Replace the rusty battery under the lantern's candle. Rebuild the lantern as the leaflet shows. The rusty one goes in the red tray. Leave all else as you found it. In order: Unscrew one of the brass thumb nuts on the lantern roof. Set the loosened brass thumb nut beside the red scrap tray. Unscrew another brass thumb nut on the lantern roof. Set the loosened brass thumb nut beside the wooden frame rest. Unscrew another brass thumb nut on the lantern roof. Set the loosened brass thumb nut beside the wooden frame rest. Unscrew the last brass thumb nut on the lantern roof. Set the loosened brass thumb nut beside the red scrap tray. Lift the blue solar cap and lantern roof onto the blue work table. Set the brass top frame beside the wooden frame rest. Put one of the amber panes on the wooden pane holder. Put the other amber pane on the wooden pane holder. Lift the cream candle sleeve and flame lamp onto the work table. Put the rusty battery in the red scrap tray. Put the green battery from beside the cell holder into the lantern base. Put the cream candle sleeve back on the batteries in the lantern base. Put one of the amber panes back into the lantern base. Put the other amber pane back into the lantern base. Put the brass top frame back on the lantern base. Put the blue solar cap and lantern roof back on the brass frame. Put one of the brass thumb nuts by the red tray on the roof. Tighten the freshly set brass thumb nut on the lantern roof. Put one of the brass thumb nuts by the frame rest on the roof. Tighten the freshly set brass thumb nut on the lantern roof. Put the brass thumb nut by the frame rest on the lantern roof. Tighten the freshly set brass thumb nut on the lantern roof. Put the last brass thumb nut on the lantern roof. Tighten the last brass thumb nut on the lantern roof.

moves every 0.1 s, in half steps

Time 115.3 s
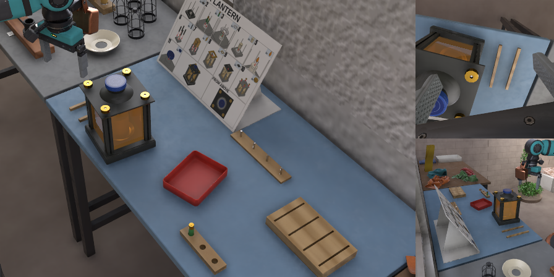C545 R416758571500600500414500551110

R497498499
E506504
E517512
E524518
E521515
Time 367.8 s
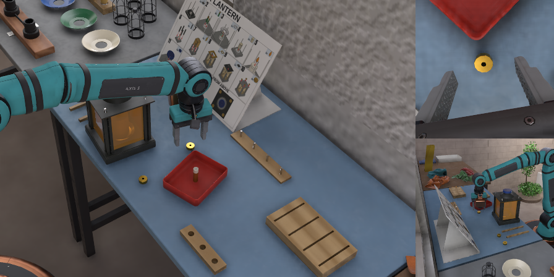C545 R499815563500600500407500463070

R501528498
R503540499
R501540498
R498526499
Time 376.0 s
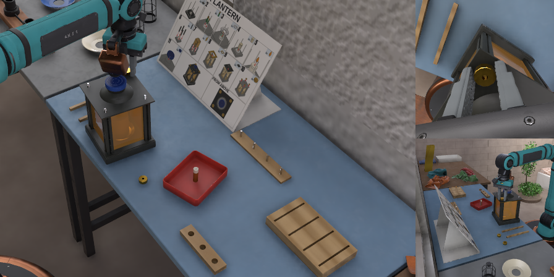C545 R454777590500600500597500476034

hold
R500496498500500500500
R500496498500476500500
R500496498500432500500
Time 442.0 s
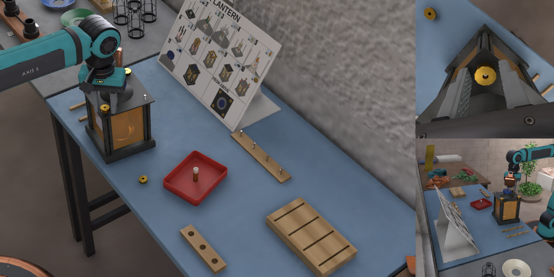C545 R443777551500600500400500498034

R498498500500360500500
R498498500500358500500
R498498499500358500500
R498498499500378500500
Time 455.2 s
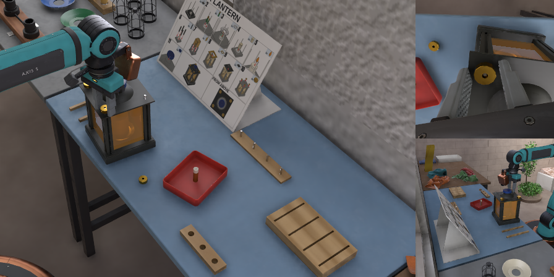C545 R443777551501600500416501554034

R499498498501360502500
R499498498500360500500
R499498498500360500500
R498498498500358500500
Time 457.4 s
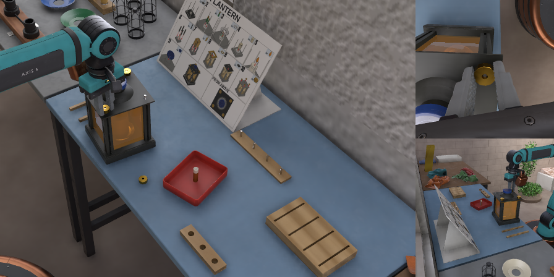C545 R443777551500600500424500435022

R498498499500636500500
R500498500500636500500
R500498500500636500500
R500498500500636500500
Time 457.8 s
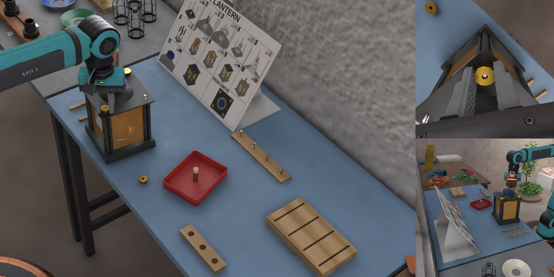C545 R443777550500600500400500508022

R500498500500636500500
R500498500500636500500
R500498500502636499500
R500498500502636499500
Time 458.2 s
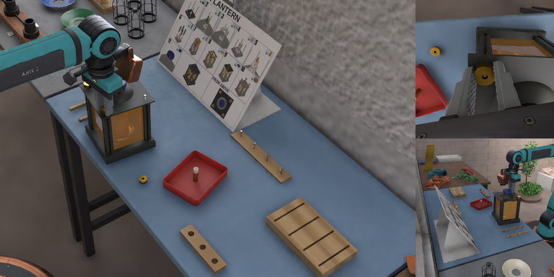C545 R443777551500600500435500576022

R500498500501636498500
R500498500501636498500
R501498498500636500500
R500498498500636500500
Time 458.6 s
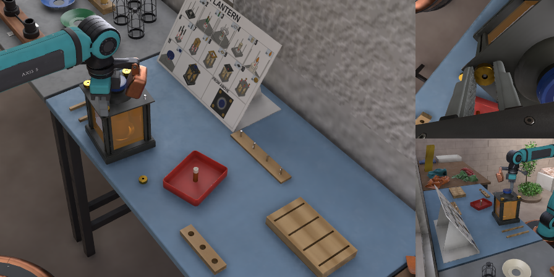C545 R443777551500600500508500600022

R500498498500636500500
R501498498500636500500
R501498497500636500500
R500498497500638500500
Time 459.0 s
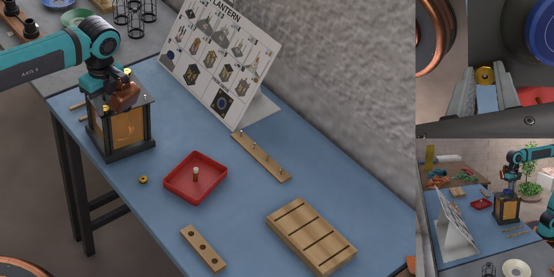C545 R443777551500600500576500565022

R501498498500638500500
R501498498500636500500
R501498498500636500500
R500498498500612500500
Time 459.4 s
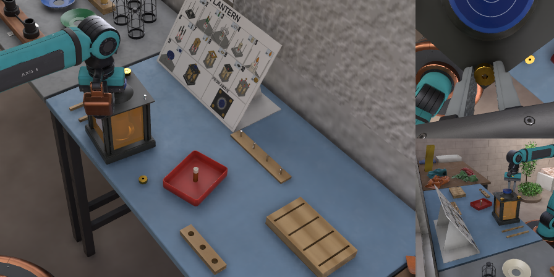C545 R443777551500600500600500492022

R500498498500572500500
hold
hold
R499498498500504500500
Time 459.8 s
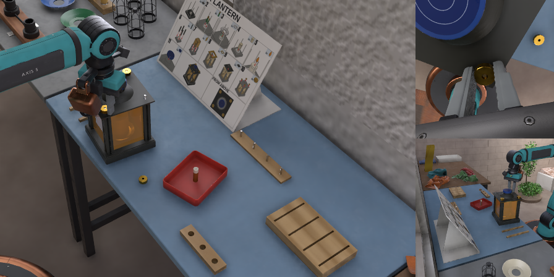C545 R443777551500600500593500463022

hold
R499498498500502500514
hold
hold
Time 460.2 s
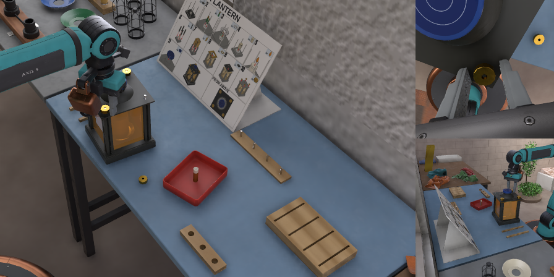C545 R443777551500600500592500462036

hold
R499496498
R499482498
R499464498
R501444497500494500500
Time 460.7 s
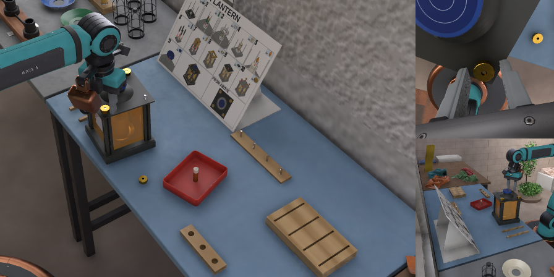C545 R443774551500600500592500462036

R504434494500484500500
R512446487500460500500
R522466479500434500500
R533494471500408500500
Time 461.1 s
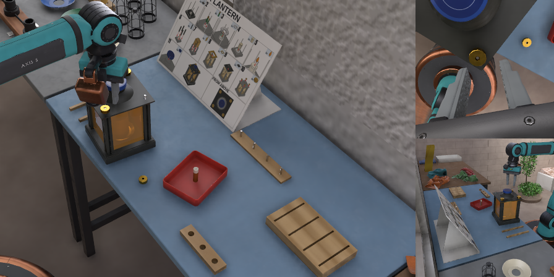C545 R446766548500600500599500486036

R541516463500390500500
R545536459500378500500
R546548458500374498500
R545558458501372498500
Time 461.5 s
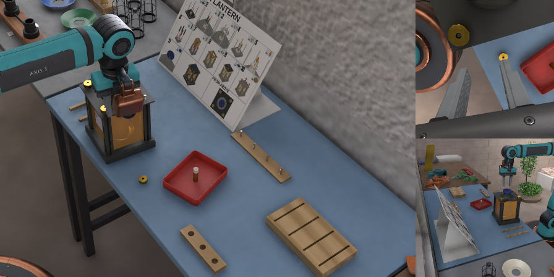C545 R453772542499600500586500552036

R544564459499372497500
R545572459500372497500
R545574461500372497500
R542576462500382500500
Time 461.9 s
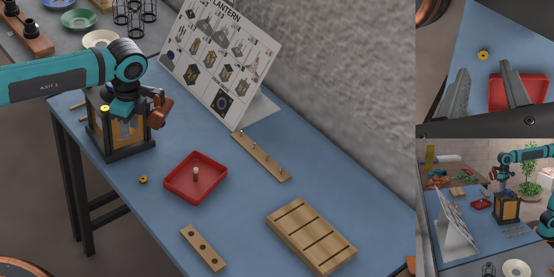C545 R461784536500600500528500596036

R536574466499394498500
R529578472500416498500
R519584479500438498500
R513594485500456498500
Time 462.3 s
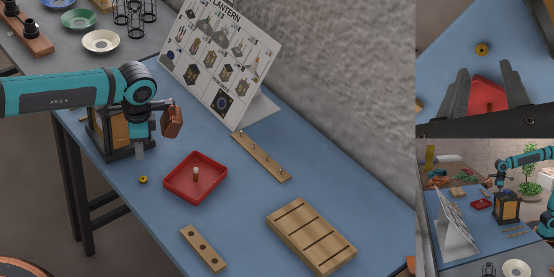C545 R466798531500600500481500598036

R510604487500464500500
R508596490500470500500
R506578491500478500500
R504548495501486498500
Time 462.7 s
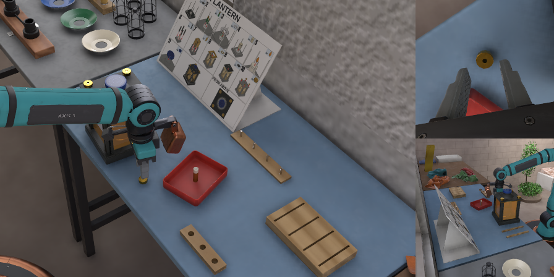C545 R468813530499600500465500594036

hold
R498506499
hold
hold
hold
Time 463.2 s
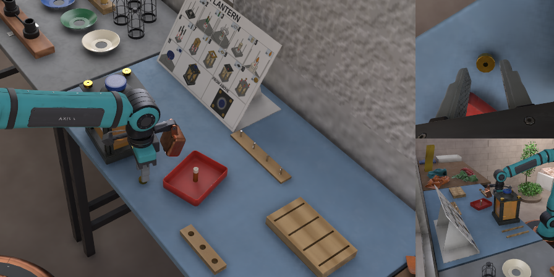C545 R468815530500600500463500593036

R498514499
R498528499
R500540500
R500538500
